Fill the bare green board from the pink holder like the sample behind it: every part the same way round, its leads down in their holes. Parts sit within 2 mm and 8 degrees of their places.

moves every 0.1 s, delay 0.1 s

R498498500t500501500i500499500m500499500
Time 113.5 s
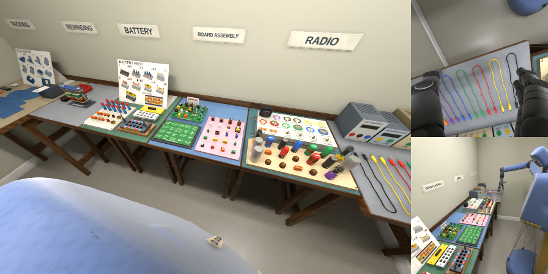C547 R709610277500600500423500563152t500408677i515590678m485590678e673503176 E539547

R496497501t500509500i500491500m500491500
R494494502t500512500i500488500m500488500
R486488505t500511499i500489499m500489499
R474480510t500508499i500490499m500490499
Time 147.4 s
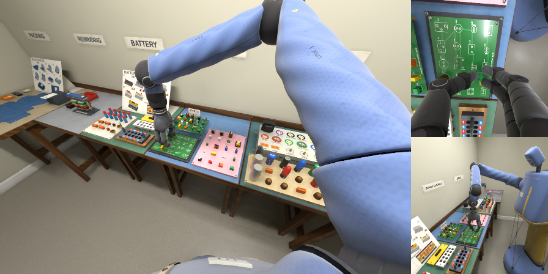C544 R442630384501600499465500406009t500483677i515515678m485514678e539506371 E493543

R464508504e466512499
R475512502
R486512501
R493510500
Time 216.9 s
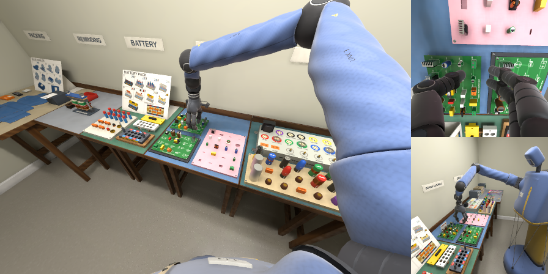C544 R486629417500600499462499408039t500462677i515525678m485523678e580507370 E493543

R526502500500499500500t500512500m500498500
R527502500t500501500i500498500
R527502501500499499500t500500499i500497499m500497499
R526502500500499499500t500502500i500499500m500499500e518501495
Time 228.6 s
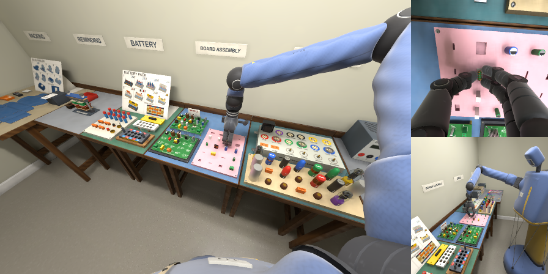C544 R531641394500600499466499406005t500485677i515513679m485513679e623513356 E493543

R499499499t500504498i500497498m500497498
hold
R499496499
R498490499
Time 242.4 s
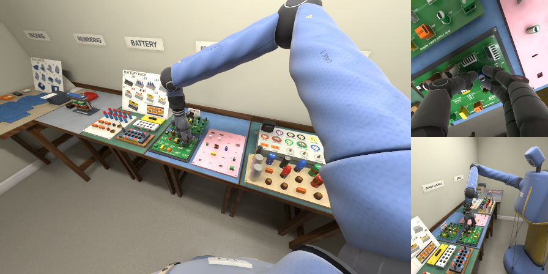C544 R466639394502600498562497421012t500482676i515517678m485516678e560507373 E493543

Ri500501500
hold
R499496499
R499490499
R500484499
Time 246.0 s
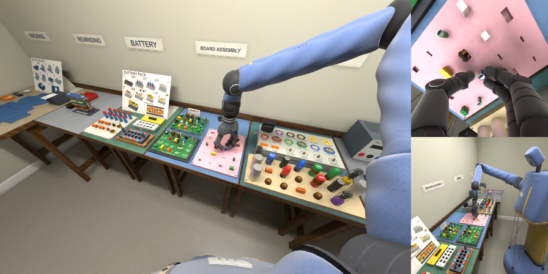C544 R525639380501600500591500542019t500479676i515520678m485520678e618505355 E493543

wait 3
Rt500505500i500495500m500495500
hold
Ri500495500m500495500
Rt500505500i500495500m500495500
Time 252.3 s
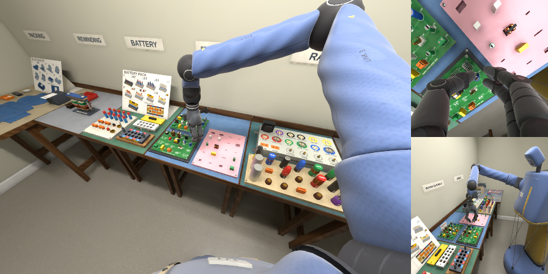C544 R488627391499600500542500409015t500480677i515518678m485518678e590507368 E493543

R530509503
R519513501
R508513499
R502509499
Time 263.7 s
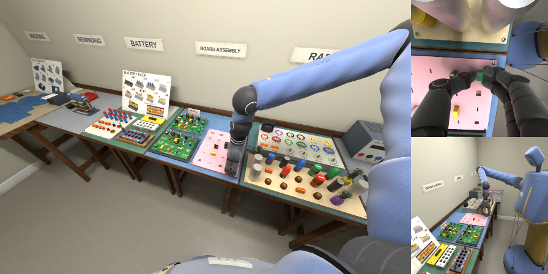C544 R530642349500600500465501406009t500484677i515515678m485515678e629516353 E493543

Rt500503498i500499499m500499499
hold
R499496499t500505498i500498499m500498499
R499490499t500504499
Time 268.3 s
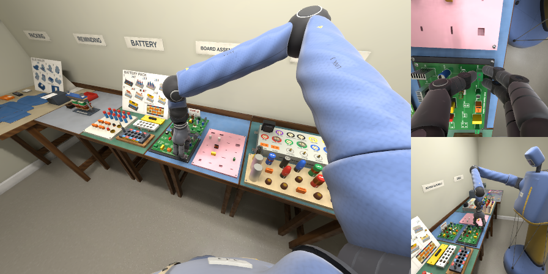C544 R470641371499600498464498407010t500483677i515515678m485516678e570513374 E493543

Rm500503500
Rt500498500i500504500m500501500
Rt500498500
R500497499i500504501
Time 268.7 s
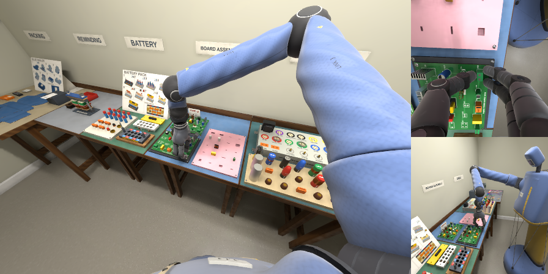C544 R470641371499600498464498407015t500481676i515517677m485519678e570514374 E493543

R500490499
R504483499t500499500i500501501
R514480499
R526483499i500499500
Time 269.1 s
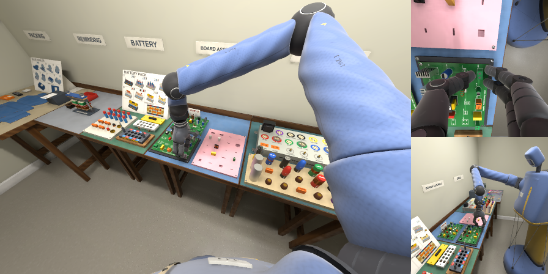C544 R471636371499600499464498407018t500480676i515520678m485519678e574510372 E493543

R537491500500499499500e537492491
R545497501
R548500501501499499500
R547501501
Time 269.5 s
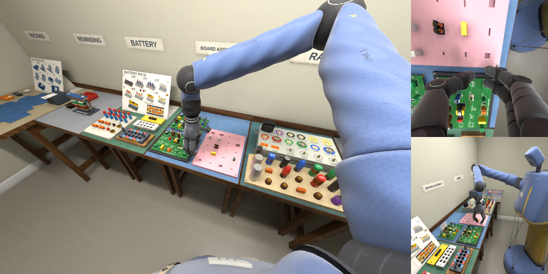C544 R489633371499600499465499407018t500479676i515520678m485519678e592508368 E493543

R540501500e539502488
R533502500e531502489
R523502500e522503492
R513502500
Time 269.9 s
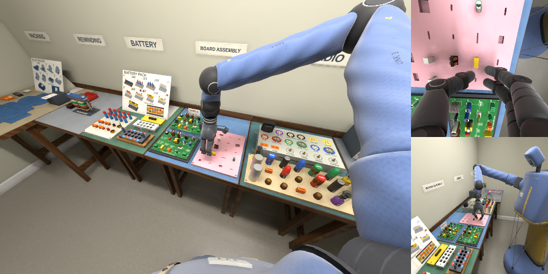C544 R505634372499600500465499406018t500479676i515520678m485519678e606509363 E493543

R506501499
R502501499
hold
hold
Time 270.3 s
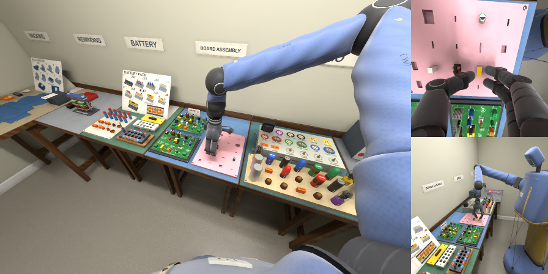C544 R508635372500600500465500406018t500479676i515520678m485519678e608509362 E493543

hold
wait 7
R499503498
R499508498501499500500
R499511499
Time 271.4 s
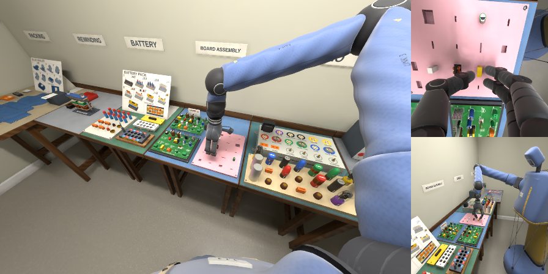C544 R508636372500600500465500406018t500479676i515520678m485519678e607511363 E493543

R499511499
R499507499
R499503499
hold
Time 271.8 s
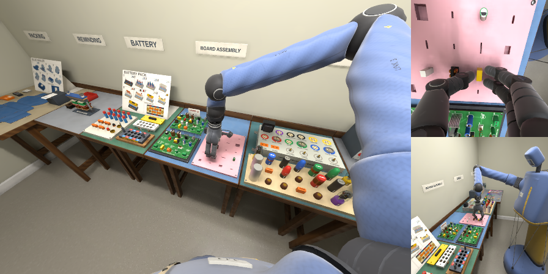C544 R508641372500600500466500406018t500479676i515520678m485519678e607513364 E493543

hold
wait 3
Rt500505500i500495500m500495500
R500499498
Rt500505500i500495500m500495500
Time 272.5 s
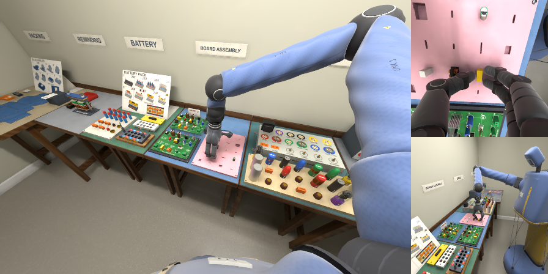C544 R508641372500600500466500406011t500483676i515516678m485516678e607513364 E493543

Rt500505500i500495500m500495500
Rt500501500i500499500m500499500
Rt500503499i500498499m500498499
R499497499t500503498
R498492500t500505498i500496498m500496498
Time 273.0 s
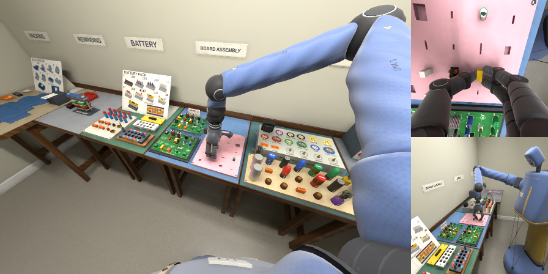C544 R508641372500600500466500406009t500484677i515515679m485515678e607513364 E493543

R491485503i500496499m500496499
R479479508e481488503
R463476515e467484507
R448477521e454487511
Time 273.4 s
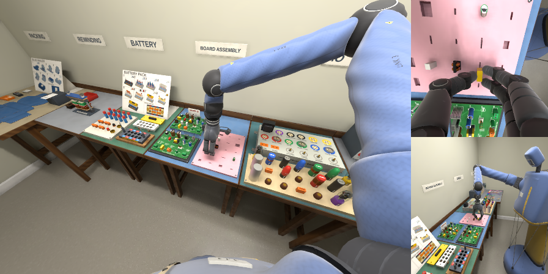C544 R502634375500600500466500406008t500484677i515515678m485515678e599508365 E493543

R439482525e445494514
R437489527e441499514
R437495527e440502512
R438498526e440506510
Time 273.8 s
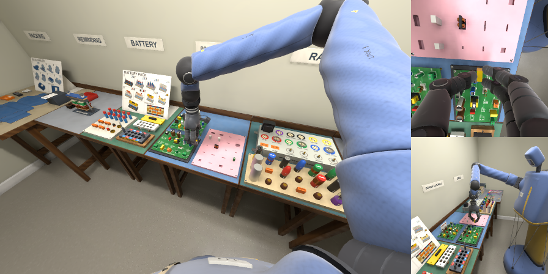C544 R476628386500600499466500406008t500484677i515515679m485515679e573505371 E493543

R439499525e440508508
R439500526e440509505
R442504524e442512503
R450509521e449515502
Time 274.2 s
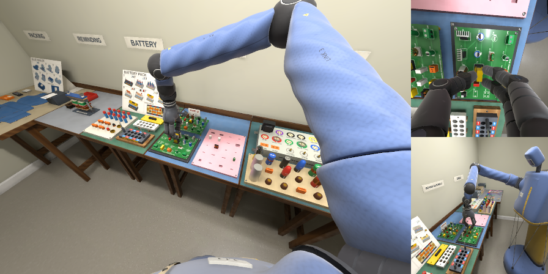C544 R450628398501600499466499406008t500484677i515515679m485515679e546508373 E493543

R461512517e459515501
R473515511
R484514506
R494512503
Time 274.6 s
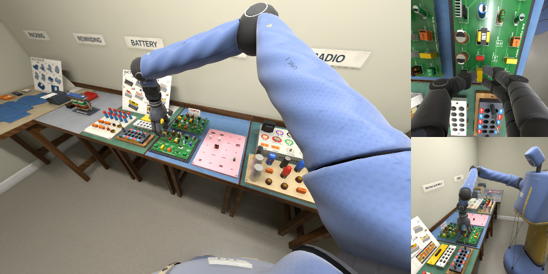C544 R435634405500600499466499406008t500484677i515515679m485515679e532514373 E493543

R499508501
R500504500
hold
hold
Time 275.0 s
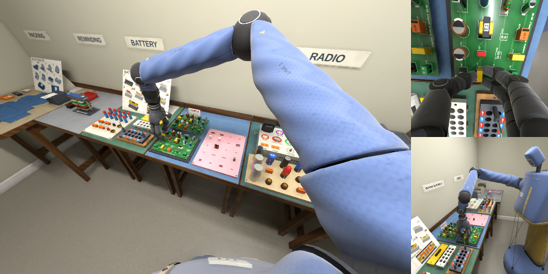C544 R434637405500600500466500406008t500484677i515515679m485515679e532516374 E493543

hold
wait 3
R499500499498501500500
R498502499497502500500
R498504499498501500500
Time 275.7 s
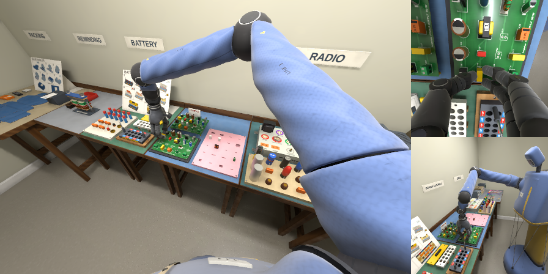C544 R434638406500600498465498406008t500484677i515515679m485515679e532517374 E493543

R499506499
R500505499
R500503499
hold
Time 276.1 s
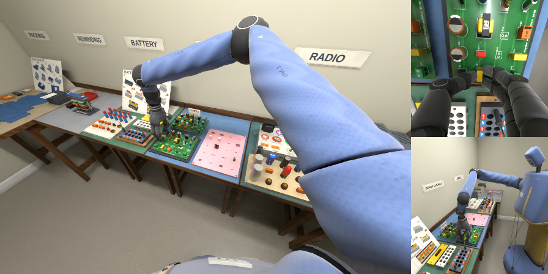C544 R433640406500600497464497407008t500484677i515515679m485515678e532519374 E493543

hold
hold
hold
hold
R499499499
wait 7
Rt500502499i500497499m500497499
Rt500501500i500499500m500499500
Rt500499500i500501500m500501500
Rt500498500i500503500m500503500
Rt500497500i500504500m500504500
Rt500497500
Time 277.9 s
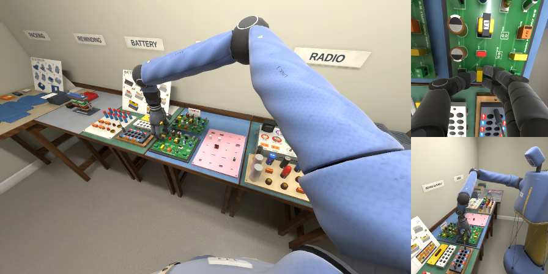C544 R433640406500600497464497407012t500482677i515516679m485516679e531519374 E493543

Rt500498500
hold
R499496499
R500486499i500500499m500500499
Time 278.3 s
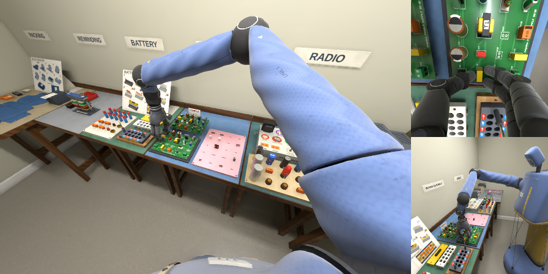C544 R433640406500600497464497407017t500480677i515519679m485519679e532518374 E493543

R504477498i500499499
R515472497
R527474497
R542484497
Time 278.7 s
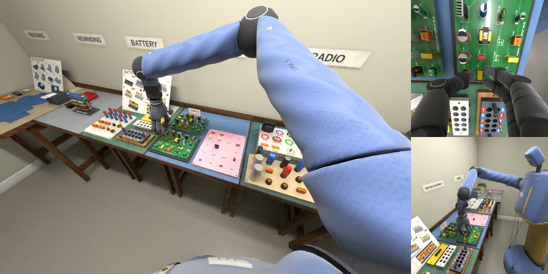C544 R440629405499600498464498407016t500480677i515518678m485519678e540512374 E493543

R553495496e550493501
R559500495500500500500e554493499
R558501495
R559501495500500499500
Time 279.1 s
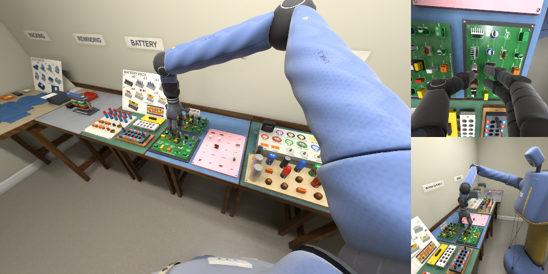C544 R464629403499600498464498407016t500480677i515518678m485519678e564508373 E493543

R559502495
R558503495500499499500e552501492
R559504495e551500489
R558504495501500499500e552501487
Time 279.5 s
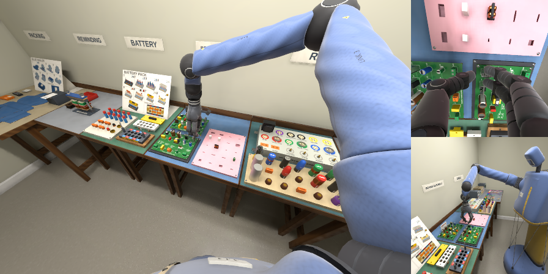C544 R490630401499600499465499406016t500480677i515518678m485519678e588508369 E493543

R556504495e549503486
R550503496e543503486
R542503496
R529503497
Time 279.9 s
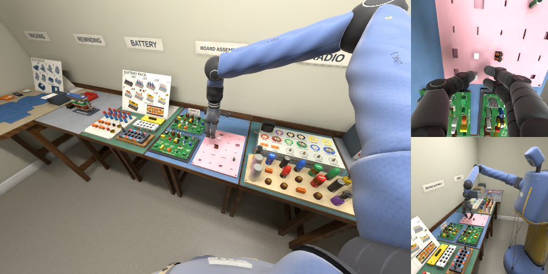C544 R513632400499600500465500406016t500480677i515518678m485519678e607509362 E493543

R518502498
R509501499
hold
R500499499
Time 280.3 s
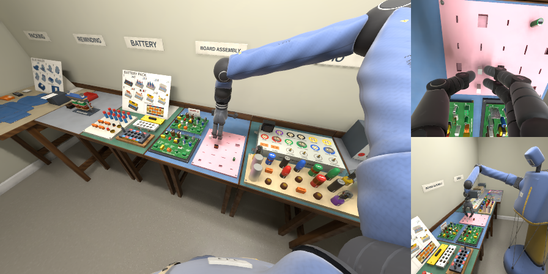C544 R518633400500600499465499406016t500480677i515518678m485519678e611510361 E493543

hold
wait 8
R499503499500499500500
R499507498500498500500
R499510498
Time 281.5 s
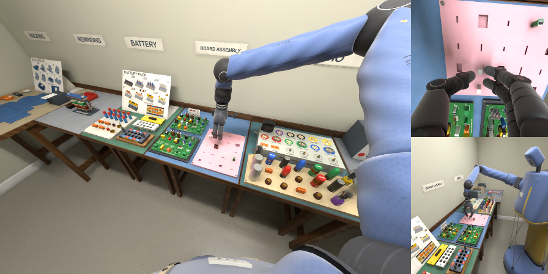C544 R518635400500600499466499406016t500480677i515518678m485519678e611511361 E493543

R499510499
R500507499
R499503499
R499500499
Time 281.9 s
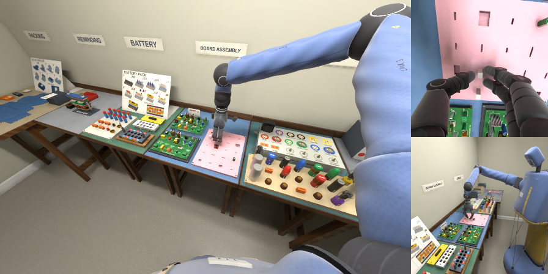C544 R518639399500600499467499406016t500480677i515518678m485519678e611513362 E493543

hold
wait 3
Rt500506500i500495500m500496500
hold
Rt500506500m500496500
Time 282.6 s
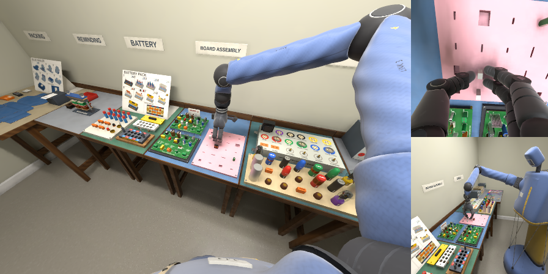C544 R518639400500600499467499406012t500483677i515516678m485517678e611513362 E493543

R500498498t500506500i500495500m500495500
Rt500506500i500495500
Rt500500499i500500499m500495500
Rt500499499i500501499m500495500
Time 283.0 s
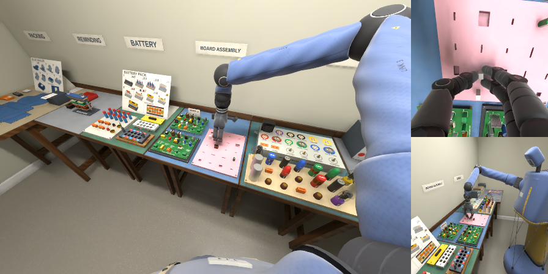C544 R518639399500600499467499406003t500488678i515513679m485513678e611513362 E493543

Rm500494500
Rt500505499i500498500m500499499
R499499499i500496499m500501499
R499496499500499500500
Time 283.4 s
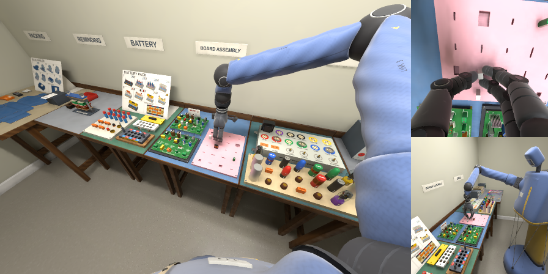C544 R518639399500600499467499406002t500487677i515514678m485510678e611513362 E493543

R498492499
R491486498500495500500i500497499m500499500e493491500
R480479496500488500500e484485502
R466475493501479500500e473482505
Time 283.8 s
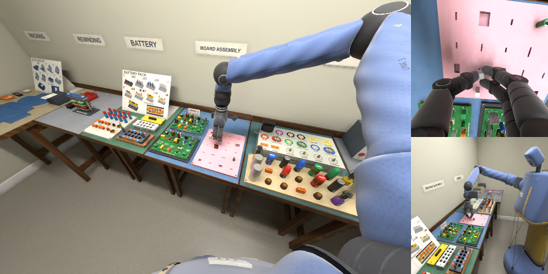C544 R516635399500600499473499404002t500488677i515514678m485511678e608509362 E493543

R452476490501471500500e461481508
R444482489500466500500e452484510
R441489489500463500500e448488511
R442495489500463500500e448492510
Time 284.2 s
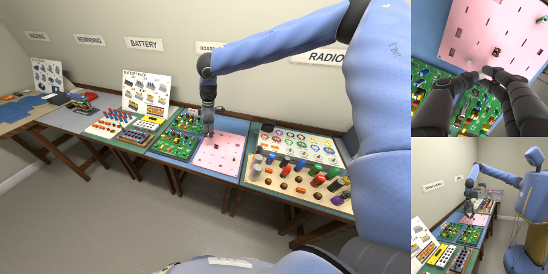C544 R495627395500600500518500402002t500488677i515514678m485510678e588500366 E493543

R442497489500463500500e447493508
R442499488500464501500e446494506
R443500489500464501500
R447503489500466501500
